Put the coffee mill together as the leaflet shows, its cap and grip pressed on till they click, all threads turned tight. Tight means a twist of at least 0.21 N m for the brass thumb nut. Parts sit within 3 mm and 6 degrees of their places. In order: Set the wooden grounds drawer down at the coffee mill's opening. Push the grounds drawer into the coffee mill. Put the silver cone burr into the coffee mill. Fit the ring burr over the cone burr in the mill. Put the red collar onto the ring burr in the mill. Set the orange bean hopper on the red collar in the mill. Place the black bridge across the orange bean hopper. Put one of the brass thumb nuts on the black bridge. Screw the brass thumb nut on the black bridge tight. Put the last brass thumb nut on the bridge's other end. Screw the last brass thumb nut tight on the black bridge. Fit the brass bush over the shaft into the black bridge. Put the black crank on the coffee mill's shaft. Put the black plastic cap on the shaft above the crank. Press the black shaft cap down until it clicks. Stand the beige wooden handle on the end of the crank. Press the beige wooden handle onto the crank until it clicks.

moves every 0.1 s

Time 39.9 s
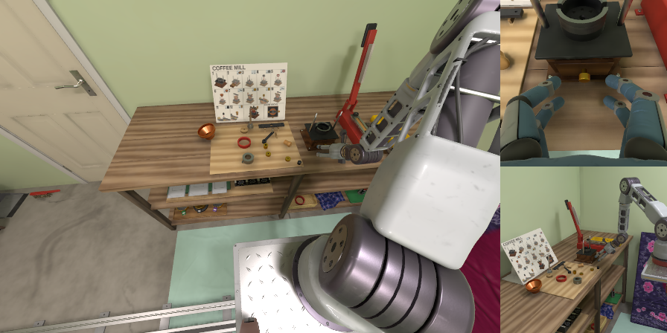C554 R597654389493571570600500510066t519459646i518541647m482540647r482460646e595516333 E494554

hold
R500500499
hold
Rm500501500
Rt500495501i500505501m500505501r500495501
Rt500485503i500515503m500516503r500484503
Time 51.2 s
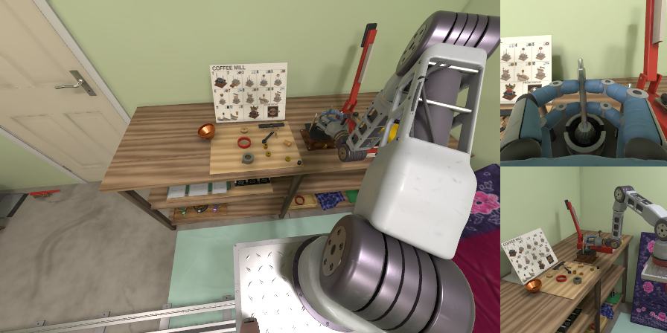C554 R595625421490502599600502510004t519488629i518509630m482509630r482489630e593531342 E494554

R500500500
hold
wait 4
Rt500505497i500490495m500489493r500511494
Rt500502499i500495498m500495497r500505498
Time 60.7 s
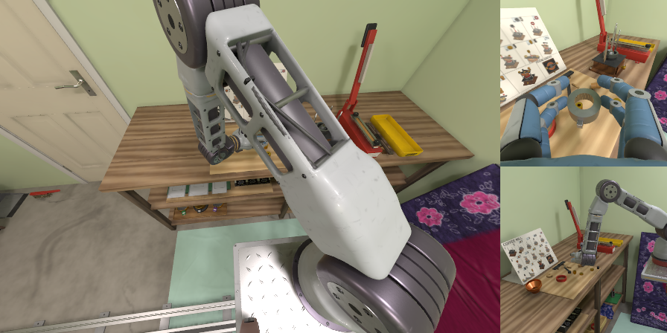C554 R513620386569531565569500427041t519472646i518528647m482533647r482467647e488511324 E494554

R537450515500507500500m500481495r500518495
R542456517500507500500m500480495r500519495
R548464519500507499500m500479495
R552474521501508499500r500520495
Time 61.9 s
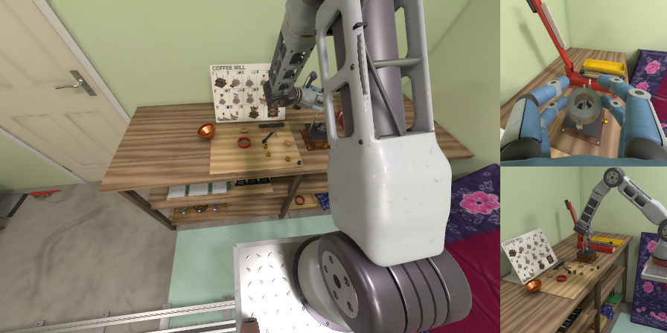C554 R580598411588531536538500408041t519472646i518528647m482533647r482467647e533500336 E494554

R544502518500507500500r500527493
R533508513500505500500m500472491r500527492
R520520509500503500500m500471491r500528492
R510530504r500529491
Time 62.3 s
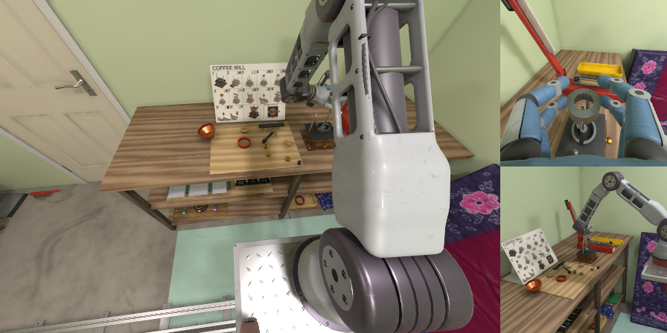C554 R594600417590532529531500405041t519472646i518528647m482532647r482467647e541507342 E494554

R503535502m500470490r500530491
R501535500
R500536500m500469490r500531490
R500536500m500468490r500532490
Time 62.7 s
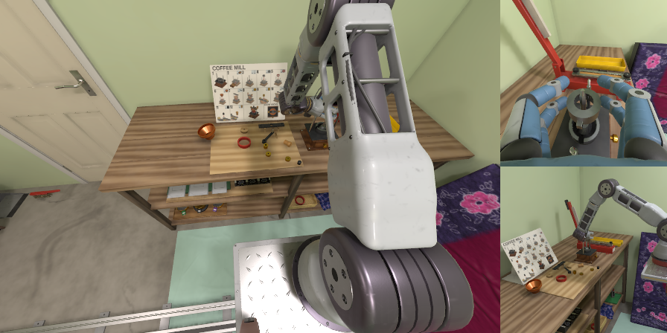C554 R595617418590531529530500405041t519472646i518528647m482532647r482467647e541518348 E494554

R500537500500500500500m500468489
R499531500m500467489r500533489
R499517499r500534489
Rm500466488
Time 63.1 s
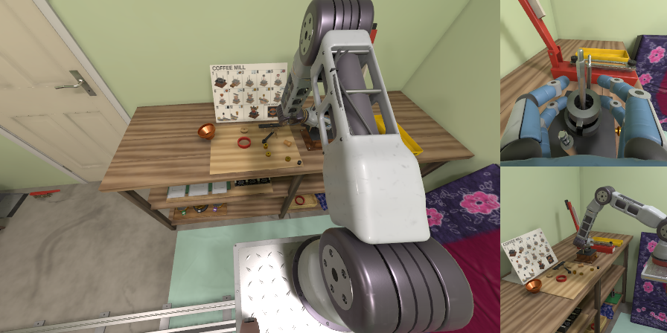C554 R595629417591531529530500405041t519472646i518528647m482532647r482467647e541527353 E494554

Rr500535488
Rm500465488r500536488
Rm500464487
R500499502498501502500r500537487
R499500502m500463487
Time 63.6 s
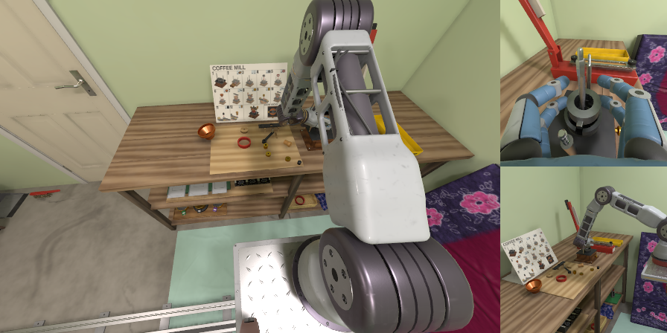C554 R595629418590532528530500405041t519472646i518528647m482532647r482468647e541527353 E494554

R499502502498500502500m500463486r500538486
R499505500m500462486
R500506500500500500500r500539486
R500506499m500461485r500540485
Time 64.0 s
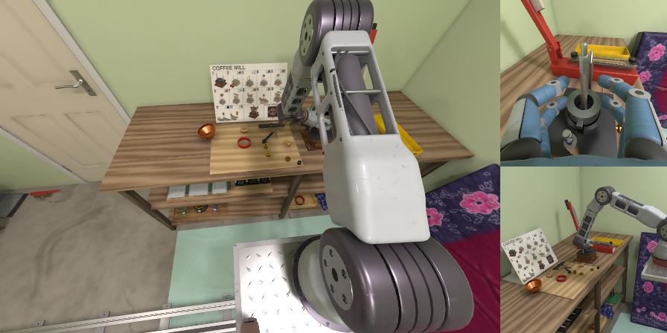C554 R595631418590534528530499405041t519472646i518528647m482532647r482468647e541528353 E494554

R500506499m500460485
R500505500
R500505500
R500505500m500460484
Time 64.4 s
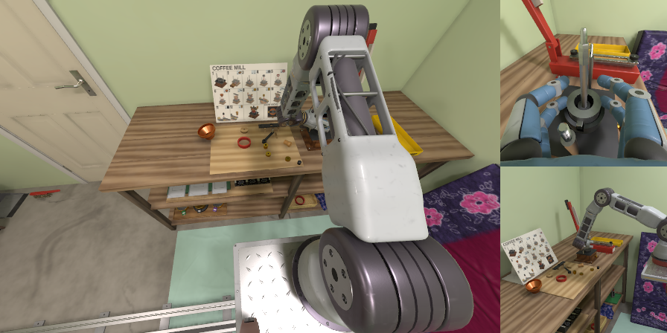C554 R595633418590534528530499405041t519472646i518528647m482532647r482468647e541530354 E494554

R500506500
R500505500r500540484
R500504500
R500500500
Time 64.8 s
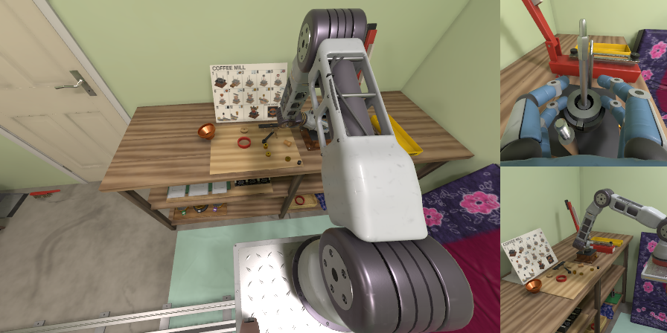C554 R595634418590533528530500405041t519472646i518528647m482533647r482468647e541531354 E494554

hold
hold
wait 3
Rt500496500i500504500m500463486r500536486
Rt500493500i500507500m500466487r500533487
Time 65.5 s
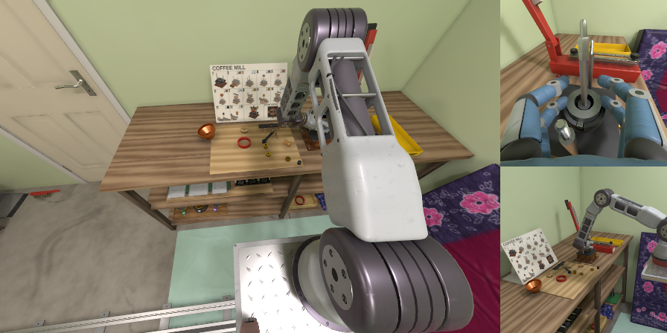C554 R595634418590534528530499405043t519471647i518529647m482532647r482468647e541531354 E494554

Rt500490500i500510500m500470489r500529489
Rt500489500i500511500m500475491r500525491
Rt500492500i500509500m500477492r500522493
Rm500479493r500520494
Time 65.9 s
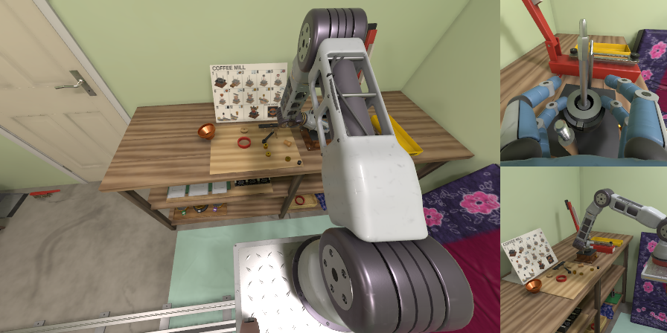C554 R595634418590534528530499405067t519458647i518541647m482533646r482468646e541531354 E494554

Rm500481494r500518495
Rm500483495r500517495
Rm500485496r500515496
Rm500487497r500513497
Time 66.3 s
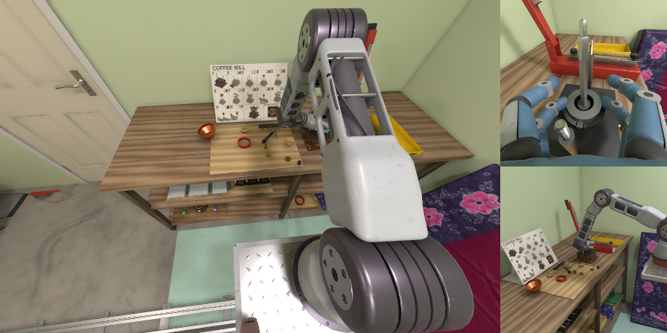C554 R595634418590534528530499405070t519457647i518543647m482533645r482467645e541531354 E494554

Rm500488498r500511498
Rm500490498r500509498
Rm500492499r500507499
Rm500494499r500505499
Rm500495500r500503500
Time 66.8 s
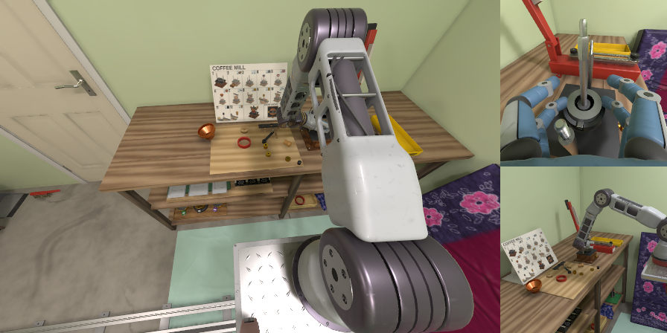C554 R595634418590534528530499405070t519457647i518543647m482534646r482467645e541531354 E494554

Rm500497500r500501500
Rm500499500r500499500
Rm500501500r500497500
Rm500502500r500495501
Rm500503500r500494501
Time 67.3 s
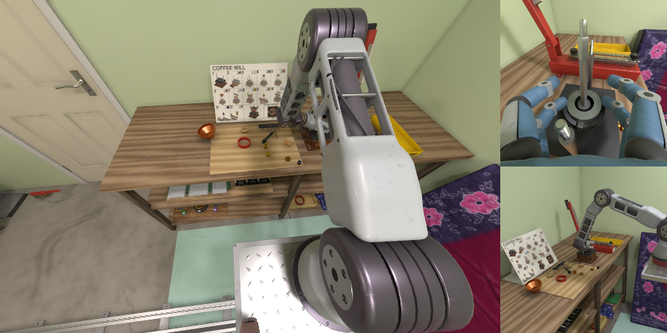C554 R595634418590534528530499405070t519457647i518543647m482536646r482464646e541531354 E494554

Rm500505501r500494501
Rm500506500r500495500
Rm500505500
Rr500498500
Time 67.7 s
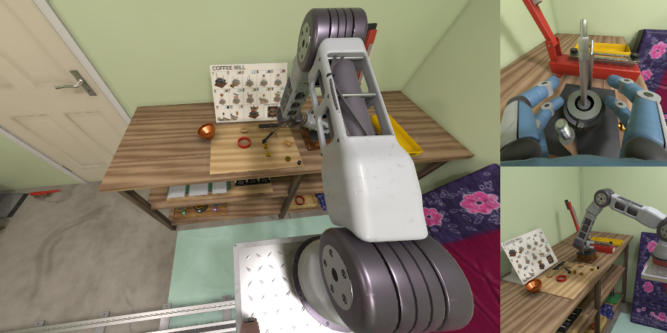C554 R595634418590534528530499405070t519457647i518543647m482542646r482458647e541531354 E494554

Rm500502500
Rr500499500
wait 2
R489493496
R476486492t500498500i500502500m500502500r500498500
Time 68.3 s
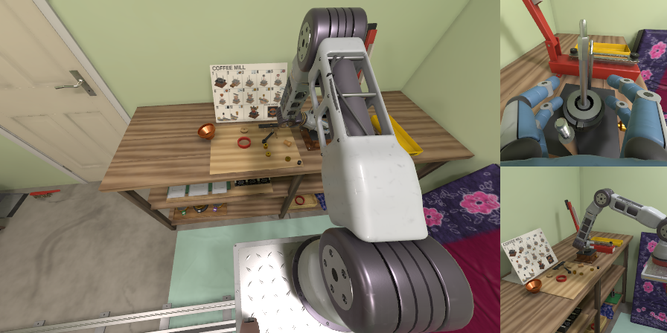C554 R594634417590534528530499405070t519457647i518543647m482543646r482457647e540530354 E494554

R461478489500499500500t500495500i500505500m500505500r500495500
R452477487500497500500t500494500i500506500m500506500r500494500
R442488488500490500500
R439505491499483501500
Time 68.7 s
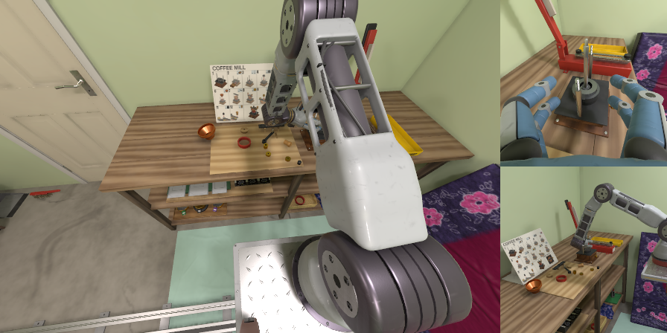C554 R574626413588534534536499407081t519451647i518548647m482548646r482451647e528521349 E494554

R437516494499479501500
R437518494500477501500
R437518495500476501500
R439518495499476501500
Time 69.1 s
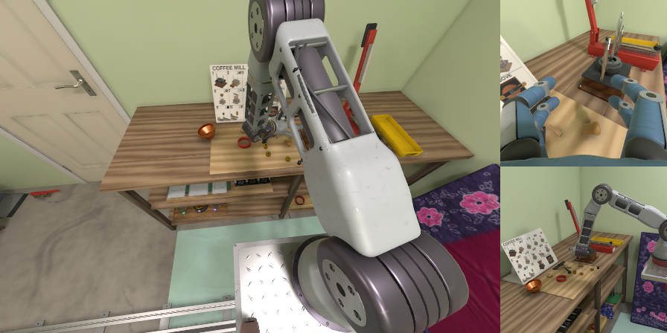C554 R548633411572535559564499423082t519451647i518549647m482549646r482451647e513522345 E494554

R439518495499476501500
R438519495499476501500
R438518496500476501500
R439518496499476501500
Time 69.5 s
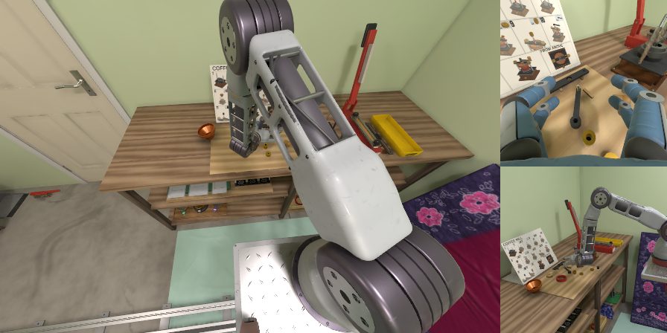C554 R521640410548536580586499449082t519451647i518549647m482549646r482451647e501526342 E494554

R440518496499476501500
R442517496499478501500
R452514497499481501500
R465510498500486501500
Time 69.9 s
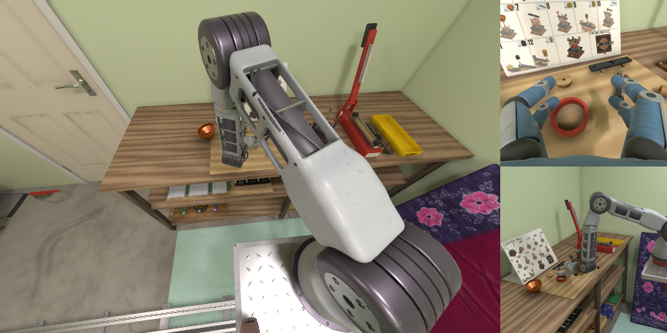C554 R499646409524537590597499474083t519451647i518549647m482549646r482451647e493530339 E494554

R482506499500492501500
hold
hold
hold
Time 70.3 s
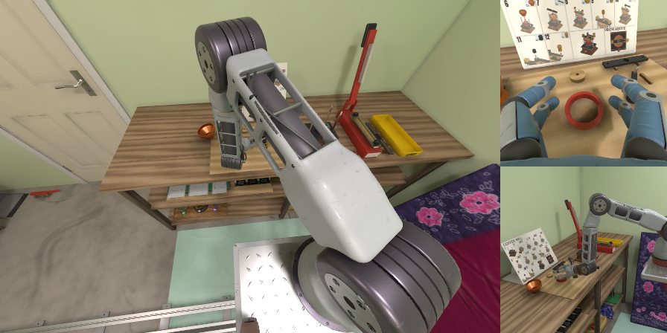C554 R492648409515538591599500484083t519451647i518549647m482549646r482451647e491532339 E494554

hold
hold
R500507501
R500514502
R500518501
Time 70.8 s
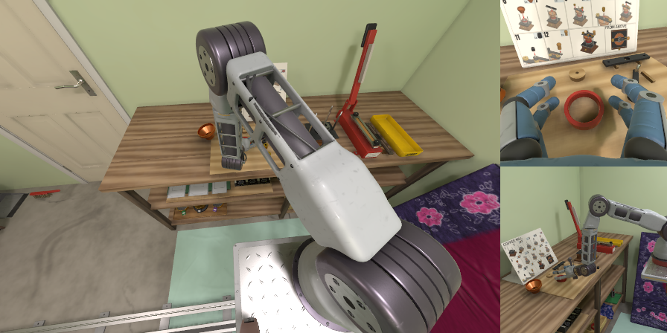C554 R492651409515538591599500484083t519451647i518549647m482549646r482451647e491534340 E494554

R500516500
R499510500
R500504500
hold
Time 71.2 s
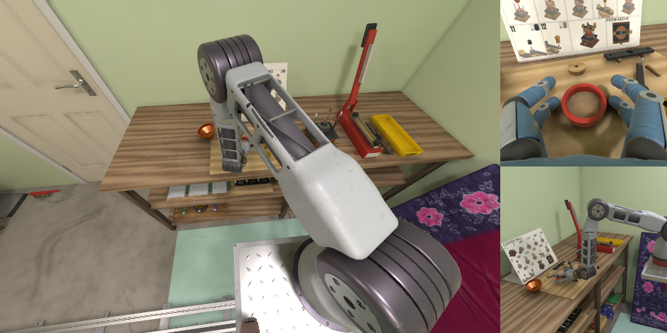C554 R492656409515538592599500484083t519451647i518549647m482549646r482451647e490539341 E494554

Rt500503500i500498500m500498500r500502500
Rt500507500i500495500m500494500r500505500
Rt500510500i500491500m500491500r500508500
Rt500510500i500490500m500489500r500510500
Rt500504500i500495500m500495500r500505500
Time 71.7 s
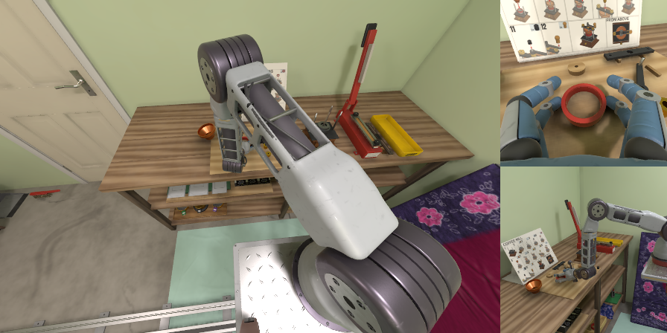C554 R492655409515538591599500484065t519461647i518541647m482542646r482457647e491538341 E494554

Rt500503500i500495500m500500501r500499500
Rt500508498i500487498m500485498r500515498
Rt500521495i500469492m500467492r500533492
Rt500530490i500458483m500452482r500548483
